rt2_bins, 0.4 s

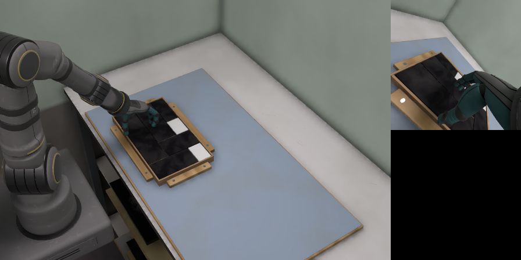R 370 149 69, 0 -1 -100, 100 0 0, 67, tips 13 0 105, 18 79 105, 3 79 106. Base. Camera 4 -764 1007, 37 61 -70, 85 -52 -1

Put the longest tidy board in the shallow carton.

0 137 116 176 128 128 128 43 128 128 128 128 128 128 128 128 128 128 128 128
